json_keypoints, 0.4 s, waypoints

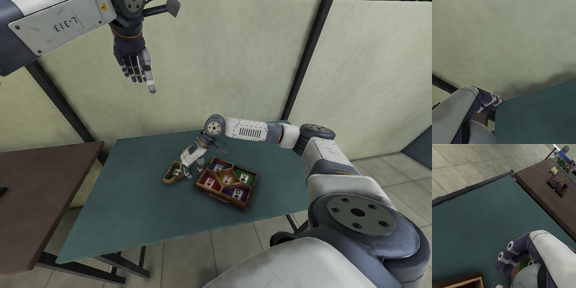R 474 -167 84, -1 -3 -100, 17 99 -3, 16, tips 15 32 124, 24 63 126, 7 63 125, -10 41 66, -21 40 59. L 615 -111 411, 0 0 -100, -100 0 0, 96, tips 15 12 123, 21 -106 124, 4 -106 125, -13 -107 122, -28 -104 102. Base. Camera 121 -45 562, 63 -40 -66, -54 -84 0
{"right": {"points": [475.5, -163.5, 203.6, 471.4, -184.2, 84.2, 477.5, -148.9, 83.2], "thumb": [15.0, 31.8, 123.9], "index": [24.0, 62.5, 125.5], "middle": [6.8, 62.8, 124.8], "ring": [-10.1, 40.6, 65.7], "little": [-21.1, 39.5, 59.2]}, "left": {"points": [614.7, -111.2, 530.5, 556.7, -111.2, 410.5, 672.7, -111.2, 410.5], "thumb": [15.0, 12.0, 123.1], "index": [21.1, -105.7, 124.2], "middle": [4.0, -106.2, 125.3], "ring": [-12.6, -106.9, 121.5], "little": [-28.2, -104.4, 102.2]}, "base": [0.0, 0.0, 0.000]}

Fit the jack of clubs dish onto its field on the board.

{"right": {"points": [573.9, -109.4, 201.2, 561.8, -126.4, 81.6, 583.0, -97.2, 80.8], "thumb": [15.0, 31.0, 124.0], "index": [24.2, 62.8, 125.7], "middle": [6.7, 62.9, 124.8], "ring": [-10.1, 40.5, 64.9], "little": [-20.8, 39.5, 59.3]}, "left": {"points": [614.7, -111.0, 530.4, 556.7, -111.1, 410.4, 672.7, -111.1, 410.4]}}
